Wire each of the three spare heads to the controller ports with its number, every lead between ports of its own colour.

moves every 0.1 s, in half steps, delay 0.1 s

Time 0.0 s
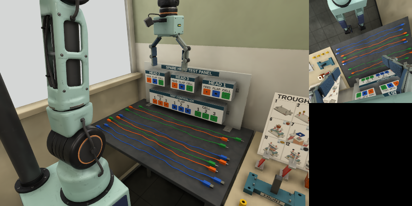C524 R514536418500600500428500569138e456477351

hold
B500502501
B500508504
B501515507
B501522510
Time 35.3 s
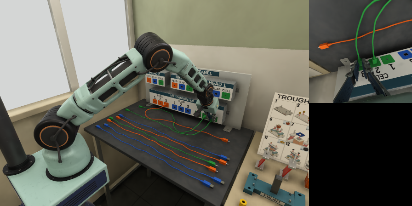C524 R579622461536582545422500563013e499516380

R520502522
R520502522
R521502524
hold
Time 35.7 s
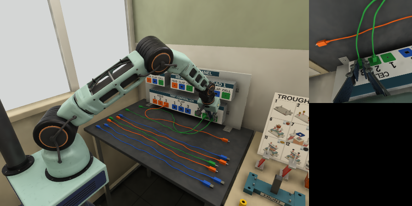C524 R581622463535583544422500562013e500519383

R507502508
R499502498
R499502496
hold
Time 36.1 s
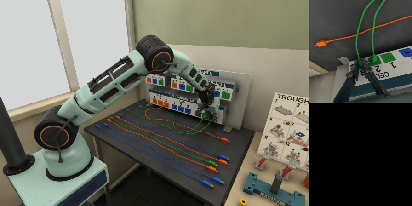C524 R581622463536582545422500563013e500518382

hold
R499500498500500500510
R499500498500500500508
R499500498
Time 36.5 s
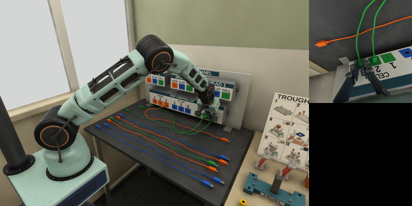C524 R581622463536582545422500562019e500518382

hold
R496494495500504500500
R489484483500510500500
R483476474500520500500
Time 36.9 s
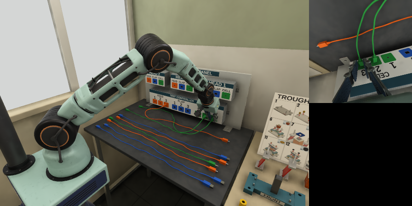C524 R580621462537581544423500564021e499517382

R482472466498528501500
R479472465498534501500
R482474460498536501500
R487476458498536501500
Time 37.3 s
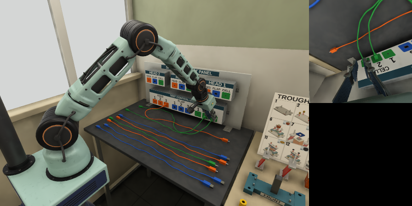C524 R576615454546582535439500579021e488506387

R490482454498538501500
R491488452500536500500
R492494449500536500500
R496500448498538501500
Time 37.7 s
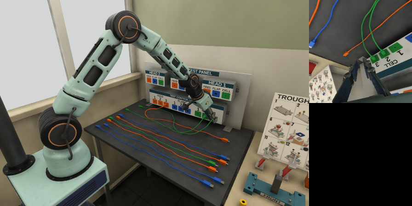C524 R574611444554581522463500593021e476500396

R499506449498536501500
R501508448498536501500
R502510447498538501500
R501510450497536499500
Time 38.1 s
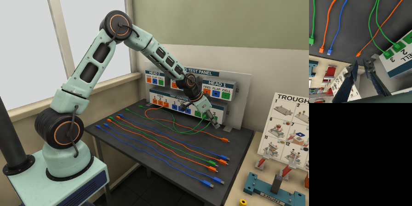C524 R573612432557582506490499600021e468500406

R502510452497536499500
R502512447498536501500
R503512449500536500500
R503512449500536500500
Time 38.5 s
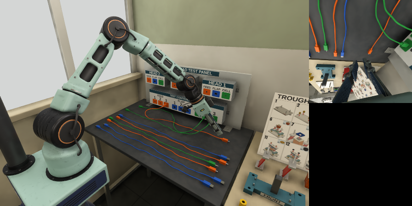C524 R574614421557582490518500598021e464504415

R501512450498536501500
R502518452498536501500
R502524456499536498500e511536528
R502528462499534498500
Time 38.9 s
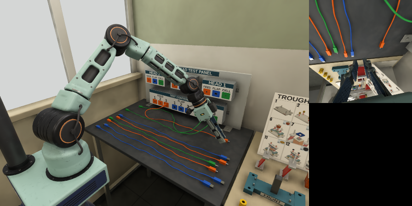C524 R574617411552582475544500590021e464510421

R501528471498528501500
R500526483498520501500
R501522487500512500500
R499516492500506500500
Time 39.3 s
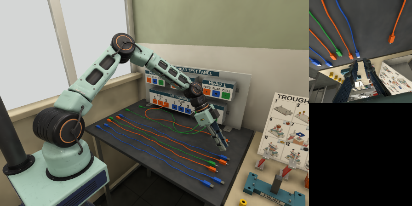C524 R574623405546582465560500580021e467518426

hold
R500502500
hold
hold
R500516500502502499500
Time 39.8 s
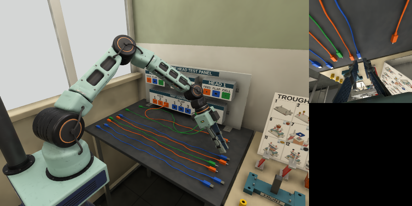C524 R574625405545582464561500579021e468520427

R500534500
R500540500
R500534500
R500524500501500502500
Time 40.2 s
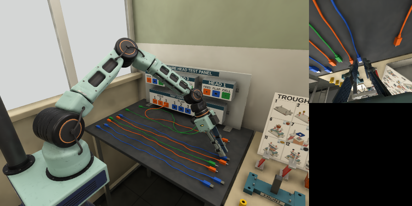C524 R574631405545582464562500578021e470523428

R500514500
R500506500
hold
R500502500500500500479
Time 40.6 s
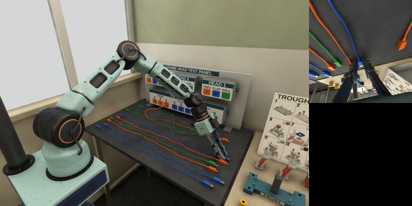C524 R574634404545582465562500578021e471525428

hold
hold
hold
hold
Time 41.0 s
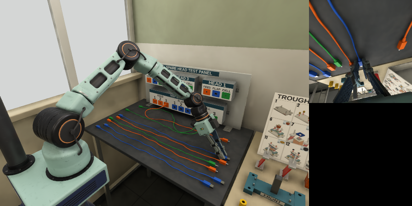C524 R574634405545582465562500578013e471526428

hold
hold
hold
R500478500500494500500
R499454503500486500500
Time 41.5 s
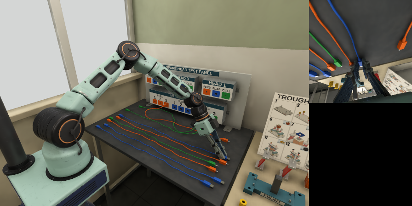C524 R574634404545582465562500579013e471526428

R497432508500476500500
R493426516500468500500
R483434533500464500500
R473448550500464500500
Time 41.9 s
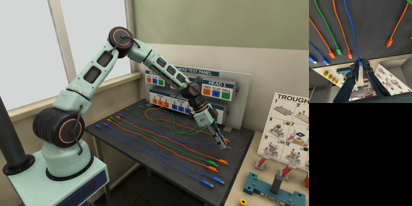C524 R573619407551582475545500589013e466513422

R465468564500464500500
R463484569500464500500
R461492570500464500500
R458494573501466502500
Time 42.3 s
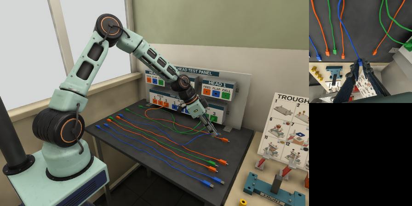C524 R566613421557582490518500598013e458502416

R458494573501464502500
R459494575500464500500
R458494573500464500500
R458494573503464501500
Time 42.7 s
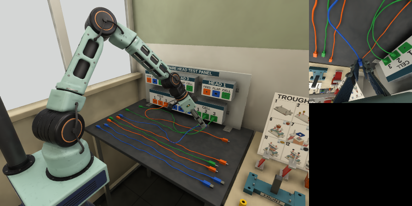C524 R556612437557582505491500600013e454497412

R459496570503464501500
R460496572500464500500
R458500573500464500500
R461504574501464502500
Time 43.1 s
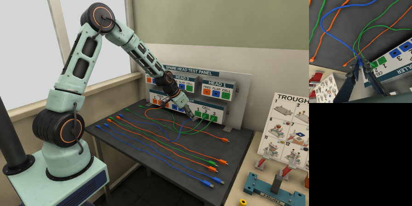C524 R547611453554582520464500593013e453494408

R465512574501462502500
R472518576503462501500
R483528576502464499500
R498530574502464499500
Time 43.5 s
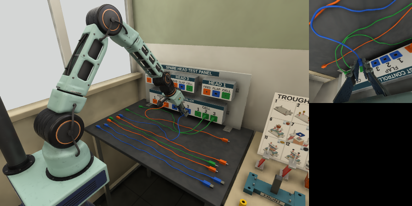C524 R541614470546582534440500580013e460494405

R508528563501468502500
R516522550501474502500
R516518534502484499500
R512514523502492499500
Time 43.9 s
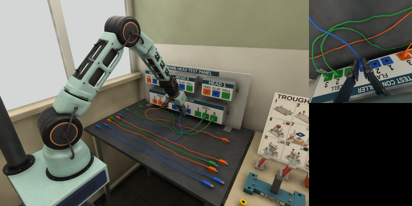C524 R543620483537582543424500565013e474502403

R505508513
hold
hold
hold
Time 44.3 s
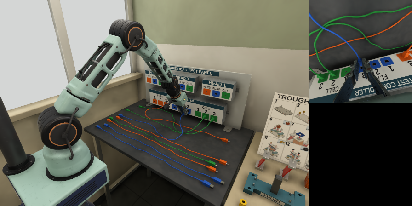C524 R544621485536582544423500563013e477505403

R506498504500498500500
R510498509
R514500514
R513500516
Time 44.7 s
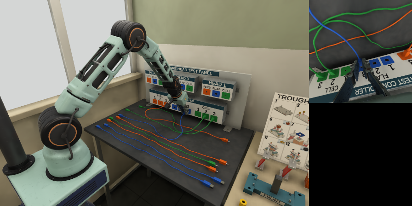C524 R545621486536582545422500563013e479506403

R509498511
hold
hold
hold
R507500508
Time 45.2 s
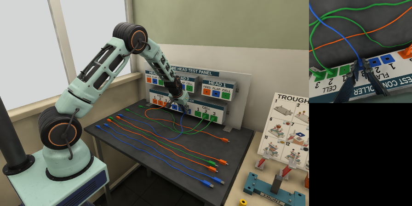C524 R547621488535582544422500563013e480507404

R512500514
R514500518
R517500521
R516500519
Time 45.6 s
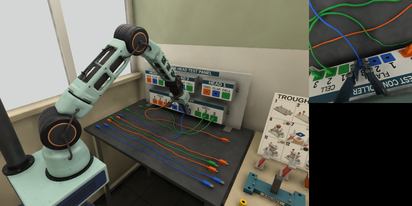C524 R548621490535583544422500563013e481509405

hold
R507500508
R499500496
R496500495
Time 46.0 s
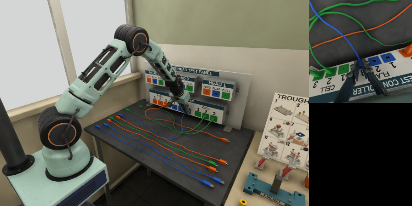C524 R548621490535583544422500563013e481509405

hold
hold
R500498500500500500500
hold
hold
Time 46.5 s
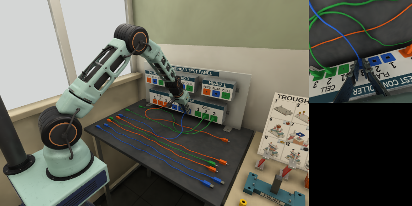C524 R548621490536582545422500563013e480508405

hold
R499500498500500500510
R499500498500500500508
hold
hold
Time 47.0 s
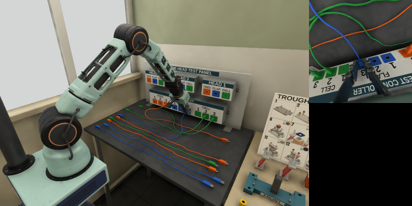C524 R548621489536582545422500563021e480508405

R494494496500498500500
R480478482500492500500
R461464468500482500500
R445454464500472500500
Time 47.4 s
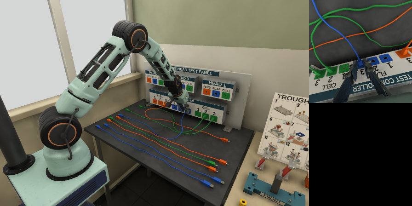C524 R545618487534582546419500559021e480506402

R430456472500466500500
R417468486500462500500
R409482498498462501500
R407494510499462503500
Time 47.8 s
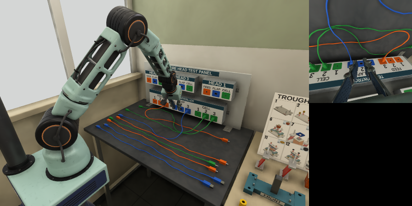C524 R529610482522582553407501537021e481499385

R406500519501462502500
R409504520501462502500
R404508519501462502500
R407508520501464502500
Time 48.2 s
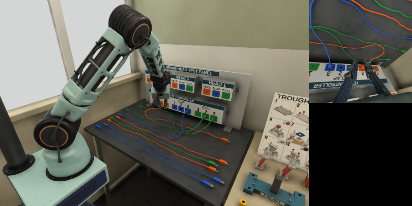C524 R508610486506582557400500510021e484499379

R405510521500462500500
R409510520500462500500
R409512520501462502500
R409510520501462502500
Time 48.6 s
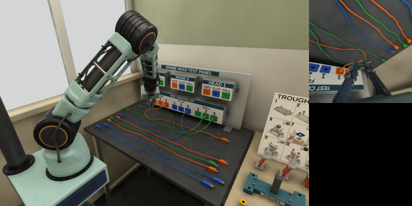C524 R488612490490582556402500481021e488503380

R409510520500464500500
R409510520500464500500
R409510520501464502500
R411510519501464502500
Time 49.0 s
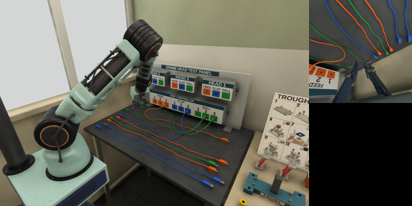C524 R467615495474582551411500455021e492509385

R409512520500464500500
R411516519500464500500
R416520517500466500500
R436528513500470500500
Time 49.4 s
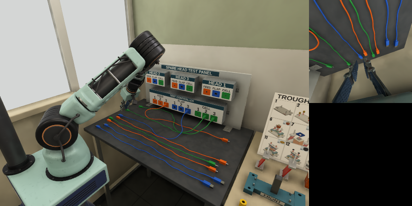C524 R447618499461582542427500432021e494517394

R456534509501478502500
R474532506501486502500
R486522503
R496510500500498500500
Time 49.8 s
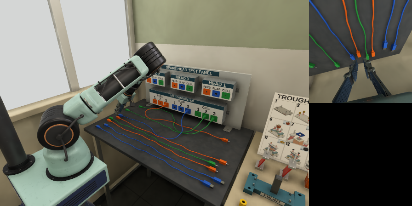C524 R439625501455582536438500422021e495525403

hold
hold
R500500500
R500506500
R504518499500502500500
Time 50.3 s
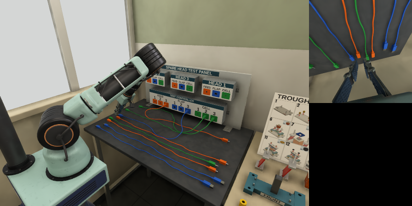C524 R438626501455582536438500421021e495526403

R508528499
R506530500500502500500
R502528499
R500522500
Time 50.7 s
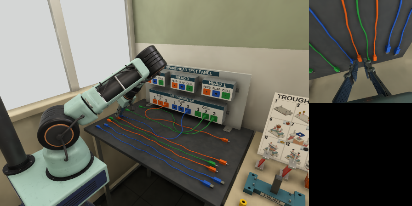C524 R440631501455582536437500422021e496529404

R497514503
R492508507
R489504509e497506510
R495508504
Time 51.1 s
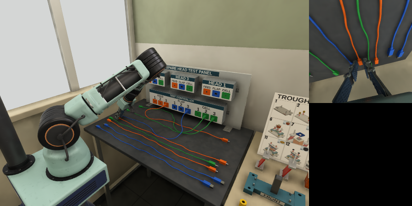C524 R439634502455582536437500422021e496530407

R502510499
hold
hold
R501502497500500500490
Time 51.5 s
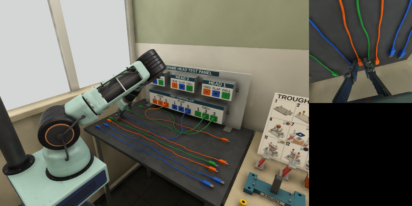C524 R438636502455582536437500422021e496532407

R501504497500500500490
R502504499500500500480
hold
hold
